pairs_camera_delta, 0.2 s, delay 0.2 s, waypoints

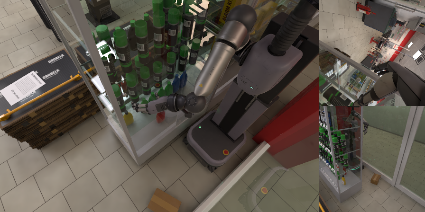R -51 -19 714, -52 -38 76, -80 52 -29, 81, tips 13 -10 103, 18 89 104, 3 90 105, -11 90 102. Camera 1496, 0 -50 -86

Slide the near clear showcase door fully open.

position x=-35 y=-14 z=+41 rotation rx=+15.7 ry=-10.0 rz=+6.7
